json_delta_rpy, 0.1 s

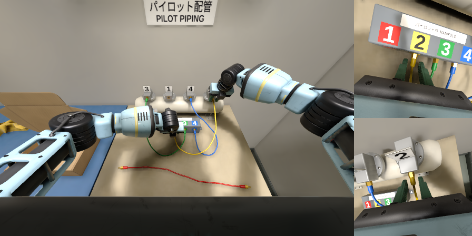R 677 -212 183, 38 10 -92, 1 -99 -10, 29. L 540 14 49, 38 -7 -92, 0 -100 8, 29. Base. Head 0 47. Camera 132 0 611, 68 0 -73, 0 -100 0

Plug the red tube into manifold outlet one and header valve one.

{"right": {"position": {"x": -8.4, "y": -0.8, "z": 9.2}}, "left": {"position": {"x": -6.6, "y": 1.0, "z": 12.7}}}
